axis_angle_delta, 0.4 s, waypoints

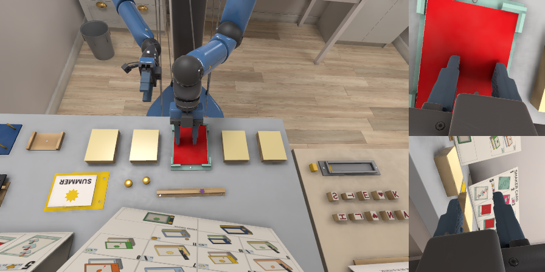R 421 -147 928, 100 0 0, 0 0 100, 40. L 572 -13 891, 39 0 -92, 0 -100 0, 42. Base. Camera 869 -24 1459, -47 11 -87, 4 99 10

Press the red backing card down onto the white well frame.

right position: -0.1 0.0 0.1; rotation: 0.26 0.96 -0.06 0.1
left position: -3.0 3.0 0.2; rotation: 0.33 0.94 -0.04 0.7
base: 0.0 0.0 0.0
